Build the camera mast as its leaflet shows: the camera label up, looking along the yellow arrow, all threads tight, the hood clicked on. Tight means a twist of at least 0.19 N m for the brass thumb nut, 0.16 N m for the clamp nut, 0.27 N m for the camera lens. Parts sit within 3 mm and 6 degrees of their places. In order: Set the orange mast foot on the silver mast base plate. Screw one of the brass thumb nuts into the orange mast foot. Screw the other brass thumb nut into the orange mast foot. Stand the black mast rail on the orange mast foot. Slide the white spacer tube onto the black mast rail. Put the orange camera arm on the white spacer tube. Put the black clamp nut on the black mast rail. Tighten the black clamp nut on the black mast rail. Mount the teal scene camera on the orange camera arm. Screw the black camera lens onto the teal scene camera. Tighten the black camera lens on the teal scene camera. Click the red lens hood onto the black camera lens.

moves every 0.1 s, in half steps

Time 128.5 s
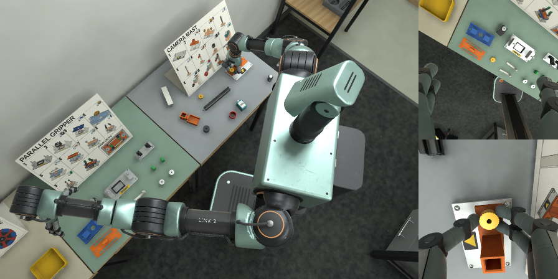C570 R546847474500600500423500564019t500481645i512518646m488517646e596745431 L394754276500600500523500597126t500575645i512426647m488426647e473707267

R502498500500396500500
R502498498500400500500t500499501i500498501m500499501
R500498498500438500500t500508498i500494498m500493498
R502498498502486500500t500519492i500486494m500485494
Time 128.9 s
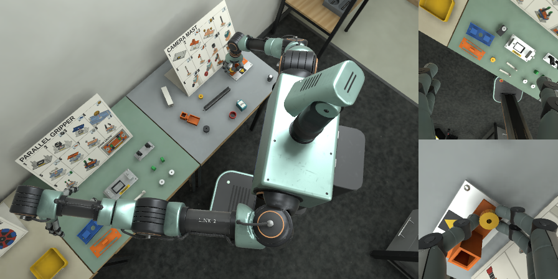C570 R546847474500600500400500503018t500481645i512517646m488516647e596745431 L394754276500600500523500597126t500575645i512426647m488426647e473707267

R503498496502540500500t500527487i500480491m500480491
R501496496500584500500t500523488i500483492m500483492
R501496496500602500500t500522489i500483493m500482492
R500496498500604502500t500521490i500483494m500483493
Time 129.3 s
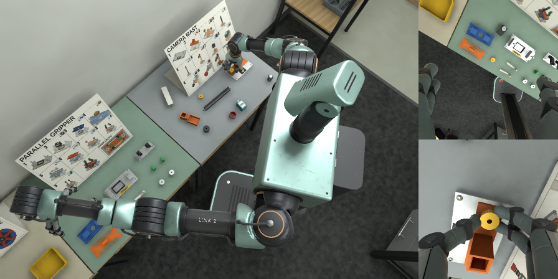C570 R546848474500600500414500551014t500484644i512516645m488514646e596745431 L394754276500600500523500597126t500575645i512426647m488426647e473708267

R500496498500606502500i500484494
R498496498500600500500t500515494i500488496m500488496
R500496498500560500500t500505498i500496498m500496498
R500496500500516500500t500499500i500501500m500501500
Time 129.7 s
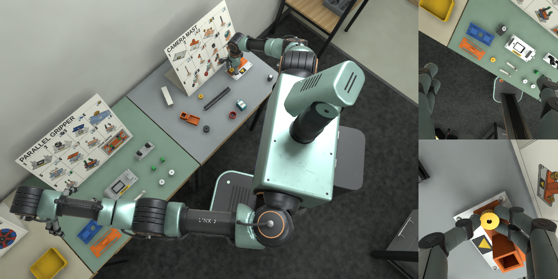C570 R546847474500600500464500593015t500483644i512516646m488515646e596745431 L394754276500600500523500597126t500575645i512426647m488426647e473707267

R500496500500460500500t500499500i500502500m500502500
R502498498502416500500m500501500
R502498498502398500500
R502498498500396500500
